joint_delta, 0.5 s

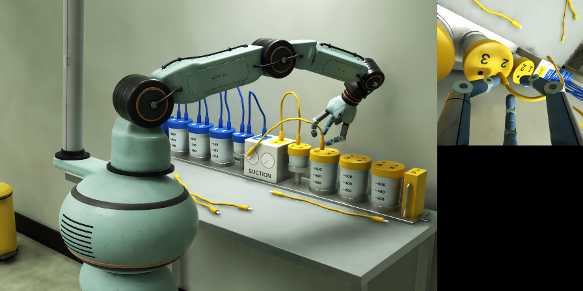R joints 20 67 36 32 87 -111, 650 -102 187, -3 56 -83, 9 83 55, 38, tips 0 -28 146, 23 14 146, -22 14 146. Torso joints 315. Base. Camera -974 -1092 676, 72 64 -27, 66 -75 0

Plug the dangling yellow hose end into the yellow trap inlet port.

R471387695485403445499t500501501i500499500m499500500 B500500500
